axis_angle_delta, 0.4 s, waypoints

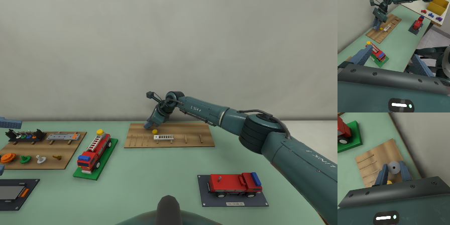R 593 100 42, 16 60 -78, 97 -23 2, 31. L 290 335 278, 38 -73 -57, -90 -42 -6, 110. Base. Head 0 40. Camera 114 0 510, 77 0 -64, 0 -100 0

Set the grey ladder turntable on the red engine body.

right position: -3.1 -2.4 4.2; rotation: -0.03 0.13 0.99 1.4; gripper: 2.1
base: 0.0 0.0 0.0
head: 0.1 0.0
